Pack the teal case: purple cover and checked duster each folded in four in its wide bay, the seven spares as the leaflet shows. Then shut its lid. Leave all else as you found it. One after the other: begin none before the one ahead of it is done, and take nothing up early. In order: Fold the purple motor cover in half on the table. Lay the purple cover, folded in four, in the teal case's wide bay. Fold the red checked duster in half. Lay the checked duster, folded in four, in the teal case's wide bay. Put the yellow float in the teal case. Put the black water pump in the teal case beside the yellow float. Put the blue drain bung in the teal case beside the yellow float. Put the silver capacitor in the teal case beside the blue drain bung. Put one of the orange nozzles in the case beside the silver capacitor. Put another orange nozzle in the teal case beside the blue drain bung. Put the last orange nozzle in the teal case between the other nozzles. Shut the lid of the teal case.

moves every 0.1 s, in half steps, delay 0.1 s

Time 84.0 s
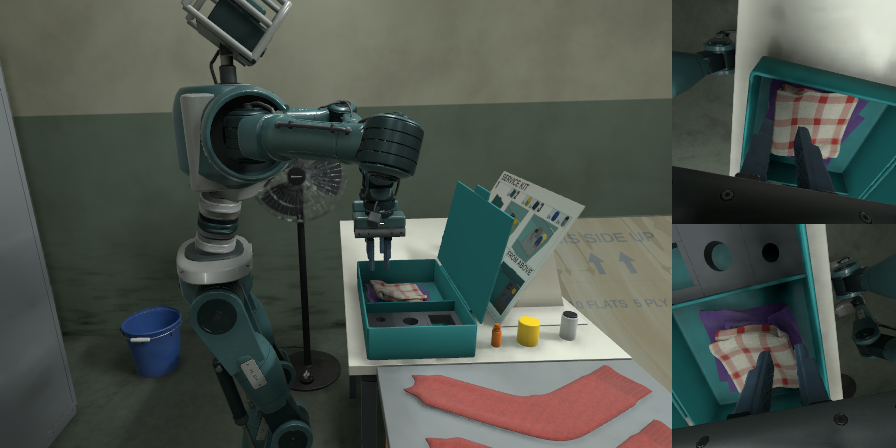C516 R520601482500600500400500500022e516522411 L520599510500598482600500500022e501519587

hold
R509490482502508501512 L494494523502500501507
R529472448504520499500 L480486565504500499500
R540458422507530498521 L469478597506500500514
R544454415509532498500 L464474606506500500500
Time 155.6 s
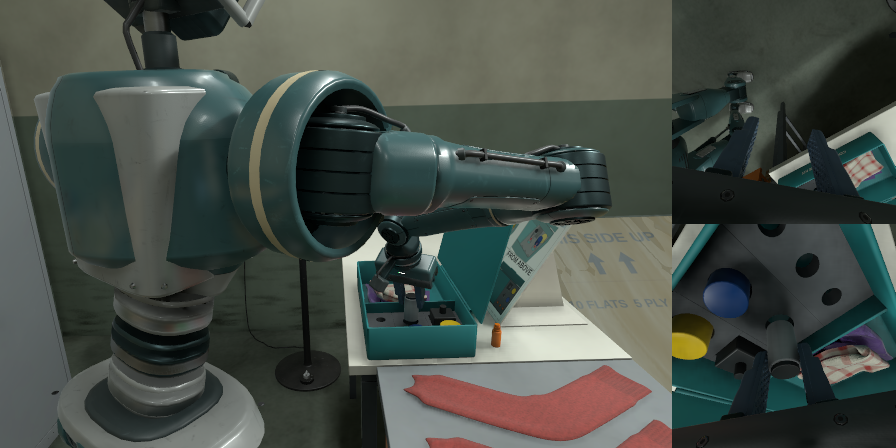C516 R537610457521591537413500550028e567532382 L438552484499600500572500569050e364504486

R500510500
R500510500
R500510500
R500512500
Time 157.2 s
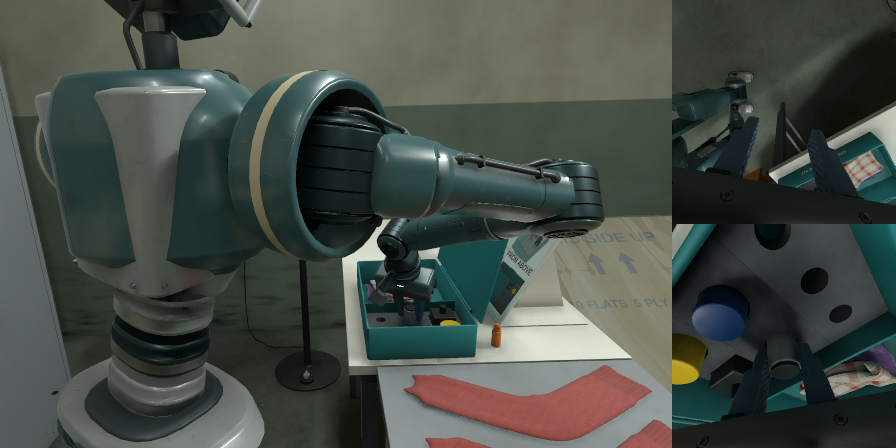C516 R536617457521591536413500550028e566536382 L438552484499600500572500569050e364504486

hold
hold
R500500500500500500510
R500500500500500500506
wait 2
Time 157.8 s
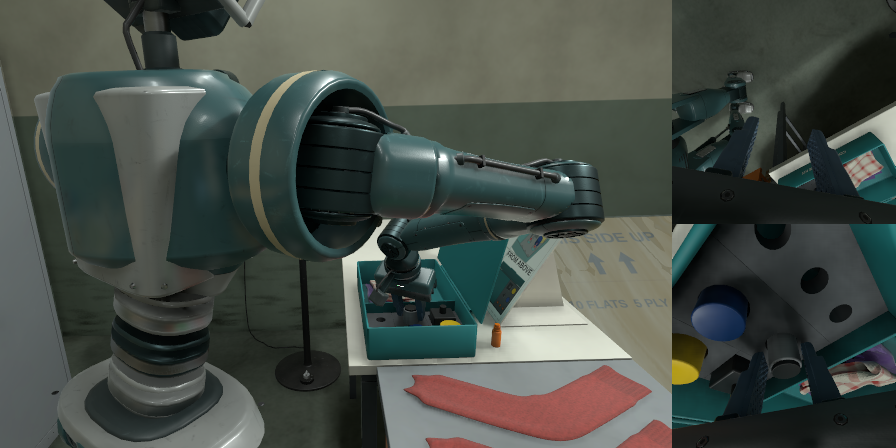C516 R537617457521591537413500550034e566536382 L438552484499600500572500569050e364504486

R500496500
R500470500
R502438499500498500500
R506430488502492499500
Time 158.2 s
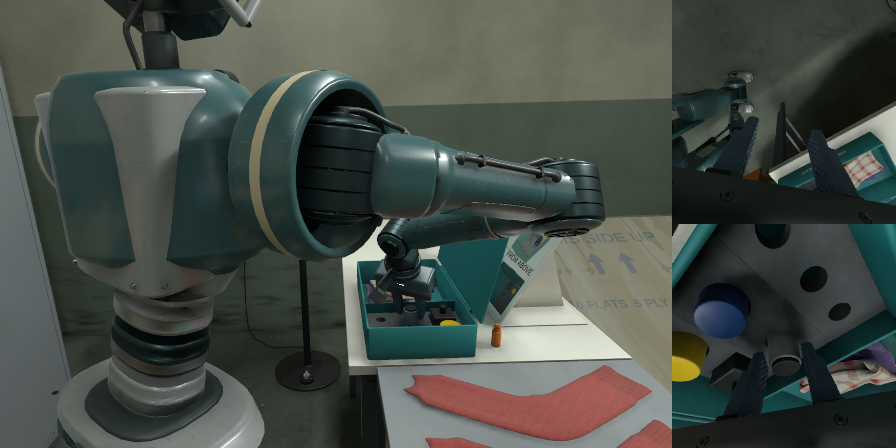C516 R537614457521591537413500550034e567535382 L438552484499600500572500569050e364504486

R511442472502486499503
R520462453502476499500e524468432
R526480438503468498503e524468412
R530494430504464499500
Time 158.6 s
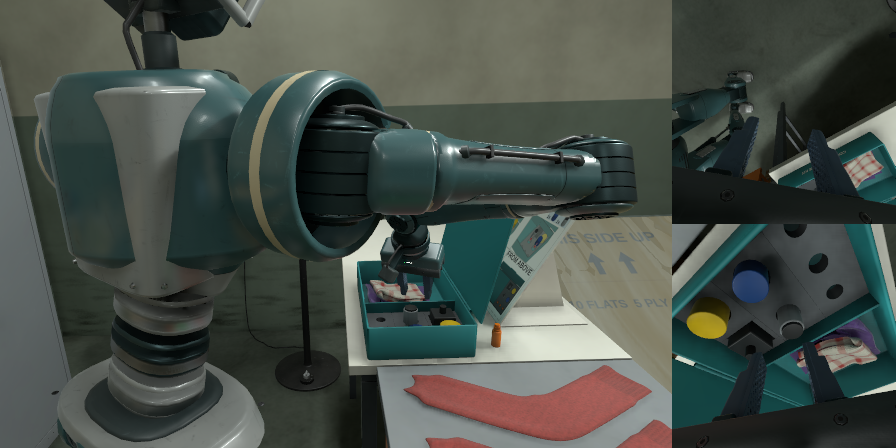C516 R539602451517590539408500540037e571528373 L438552484499600500572500569050e364504486

R532498429504462499500
R530500430506464498500
R531502432506464498503
R537504435503462498500
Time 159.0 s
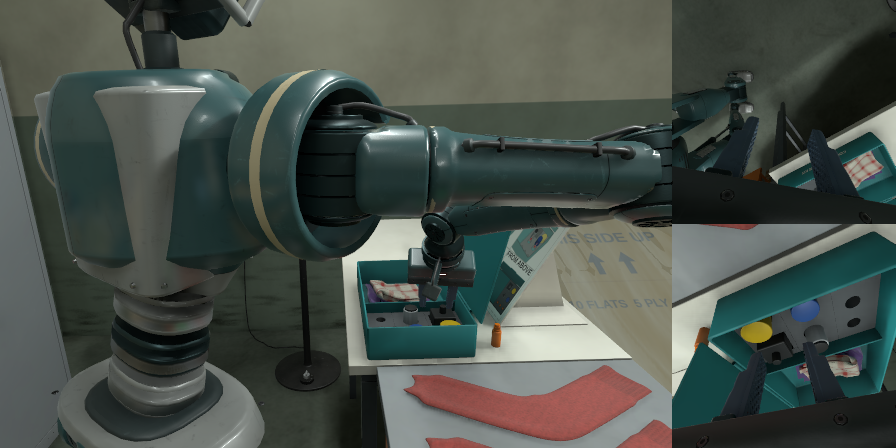C516 R545601436507589546401500514038e574524350 L438552484499600500572500569050e364504486

R541506442503462498500
R545508454504462499500
R552510466504462499500
R557510480504462499500
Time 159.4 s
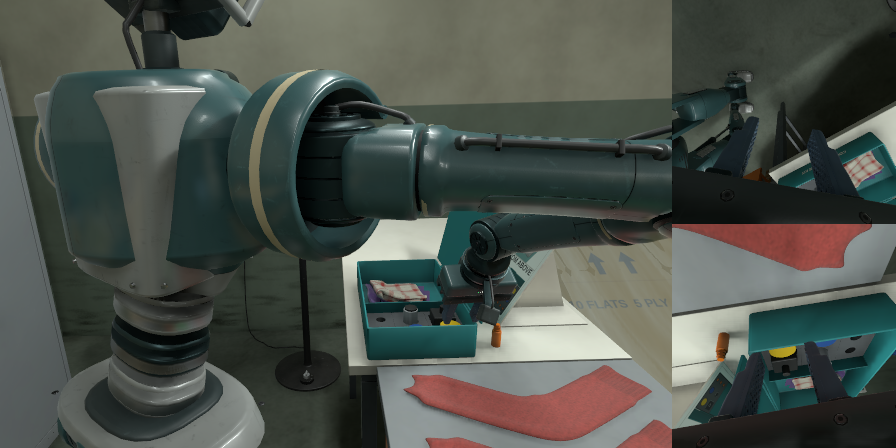C516 R553603423493587548401500487041e570522331 L438552484499600500572500569050e364504486

R558512491503462498500
R558512507503462498500
R555512517503462500500
R551512525504462502500
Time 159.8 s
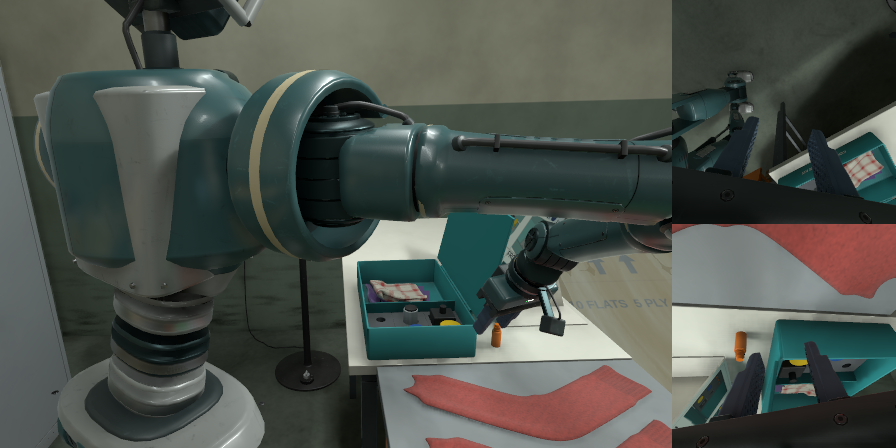C516 R565605421480586547408500460041e570522330 L438552484499600500572500569050e364504486

R547512533504462502500
R542512539503462500500e513516575
R538512544503462500500e509518583
R530514550503464500500e504522589
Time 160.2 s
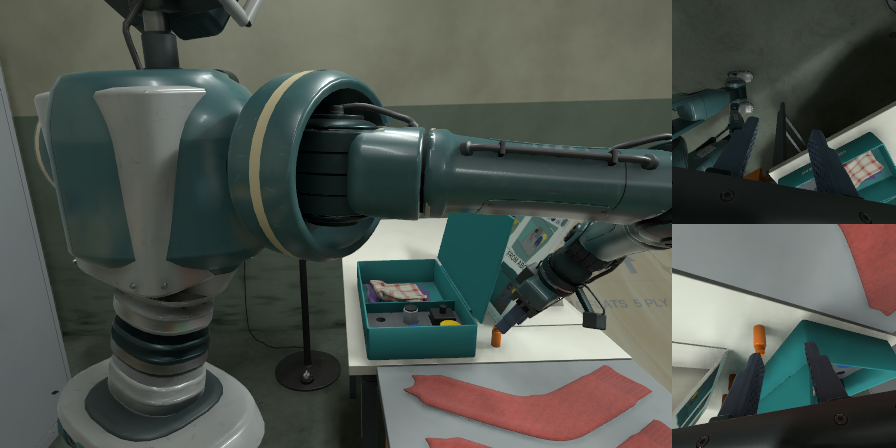C516 R575607427465584541423499436041e573525343 L438552484499600501572500569050e364504486

R520516550504464502500
R511512534503476500500
hold
hold
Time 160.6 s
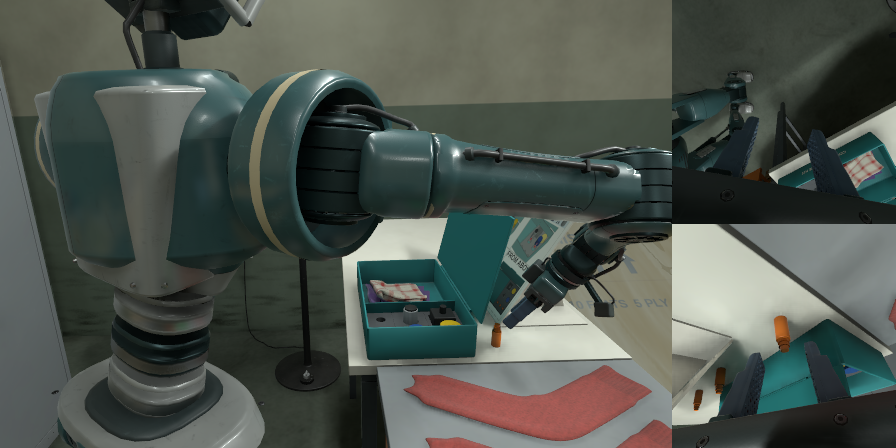C516 R580610436455583533440500420041e573530360 L438552484499600500572500569050e364504486

R502498499
hold
hold
R489518508500500500496
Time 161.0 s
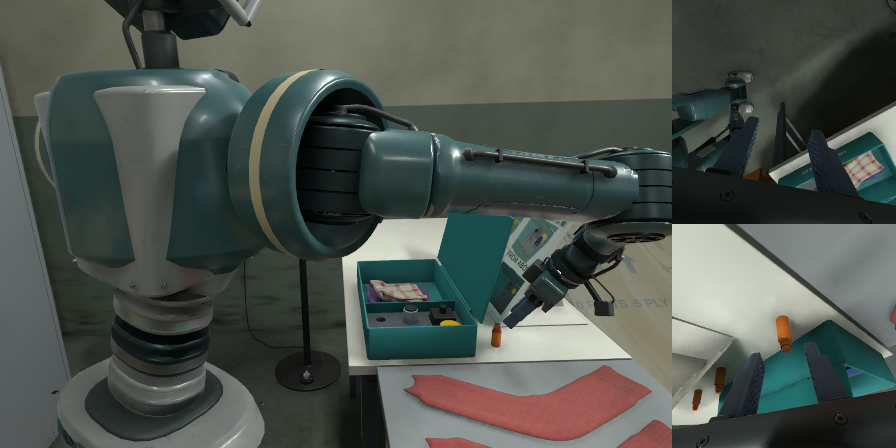C516 R580610436455583533440500420041e573530360 L438552484499600500572500569050e364504486

R476536515500500500493
R470546520500500500495
R473542520
R482526513
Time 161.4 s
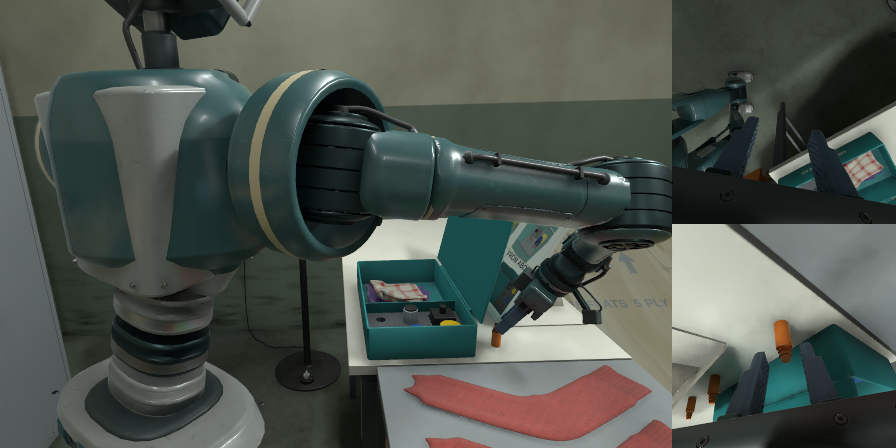C516 R576616439455583533441500420032e572534363 L438552484499600500572500569050e364504486

R494508505
hold
R502500499500500500493
hold
